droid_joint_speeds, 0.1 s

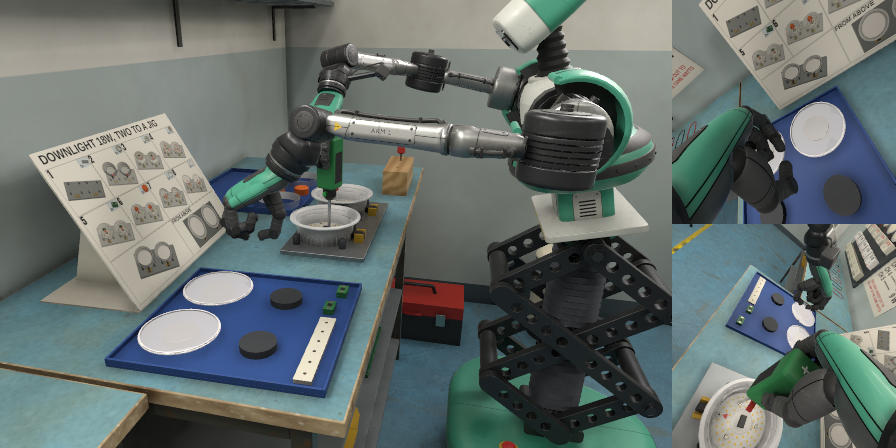R joints 115 0 -87 65 112 -62 -20, 520 198 977, -2 2 -100, 12 99 2, 34, tips 23 23 124, 18 73 125, 3 71 125, -13 65 121, -27 68 109. L joints 135 82 -119 94 80 -58 25, 574 477 904, -1 0 -100, -98 -18 1, 4, tips 17 -33 106, 18 -61 108, 7 -43 74, -10 -40 66, -21 -39 60. Torso joints 159. Base. Camera 263 1178 1229, 22 -91 -36, -97 -24 0

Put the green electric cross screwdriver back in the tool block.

[0.02, 0.08, -0.03, 0.16, -0.08, 0.12, 0.17, 0.80, -0.015, -0.002, 0.003, 0.000, 0.000, 0.000, 0.000, 0.000, 0.000, 0.000, -0.016, -0.006, 0.000, 0.000, 0.000, 0.00, 0.00, 0.00, 0.01, 0.00, 0.00, 0.00, 0.96, 0.000, 0.000, 0.000, 0.000, 0.000, 0.000, 0.000, 0.000, 0.000, 0.000, 0.000, 0.000, 0.000, 0.000, 0.000, 0.000, 0.000, 0.000, 0.00]
